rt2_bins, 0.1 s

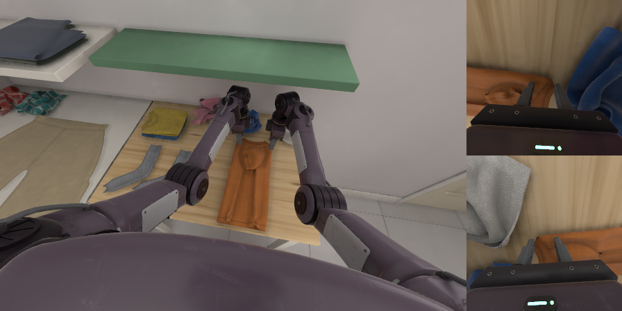R 616 -74 33, -9 7 -99, -100 0 9, 41. L 620 67 33, -9 -7 -99, 100 -1 -9, 41. Base. Head 10 56. Camera 128 12 631, 55 10 -83, 17 -99 0

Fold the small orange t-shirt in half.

0 128 128 128 128 128 128 160 128 128 128 128 128 128 160 128 128 128 128 128
